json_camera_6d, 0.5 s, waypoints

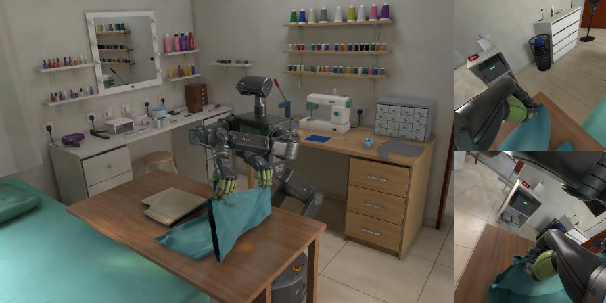R 183 148 1612, 18 98 12, 47 2 -88, 2, tips 14 30 124, 21 46 124, 2 47 126, -13 47 122, -27 49 109. L -37 159 1269, -23 97 12, -50 -22 83, 0, tips 14 -36 126, 21 -50 125, 5 -52 126, -13 -47 122, -28 -49 110. Base. Camera 1644, -5 -94 -34
{"right": {"position": [0.183, 0.148, 1.612], "rotation": [0.863, -0.210, 0.460, 0.474, 0.019, -0.880], "gripper": 0.002, "thumb": [0.014, 0.030, 0.124], "index": [0.021, 0.046, 0.124], "middle": [0.002, 0.047, 0.126], "ring": [-0.013, 0.047, 0.122], "little": [-0.027, 0.049, 0.109]}, "left": {"position": [-0.037, 0.159, 1.269], "rotation": [-0.832, -0.133, -0.538, -0.505, -0.220, 0.835], "gripper": 0.000, "thumb": [0.014, -0.036, 0.126], "index": [0.021, -0.050, 0.125], "middle": [0.005, -0.052, 0.126], "ring": [-0.013, -0.047, 0.122], "little": [-0.028, -0.049, 0.110]}, "base": [0.000, 0.000, 0.000]}

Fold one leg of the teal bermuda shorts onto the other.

{"right": {"position": [0.193, 0.150, 1.604], "rotation": [0.865, -0.209, 0.457, 0.471, 0.019, -0.882], "gripper": 0.000, "thumb": [0.018, 0.057, 0.114], "index": [0.019, 0.032, 0.118], "middle": [0.005, 0.040, 0.121], "ring": [-0.013, 0.047, 0.122], "little": [-0.028, 0.049, 0.109]}, "left": {"position": [-0.018, 0.163, 1.254], "rotation": [-0.832, -0.125, -0.540, -0.504, -0.237, 0.831], "gripper": 0.000, "thumb": [0.016, -0.056, 0.120], "index": [0.020, -0.040, 0.122], "middle": [0.004, -0.048, 0.123], "ring": [-0.013, -0.048, 0.122], "little": [-0.028, -0.049, 0.110]}, "base": [0.000, 0.000, 0.000]}
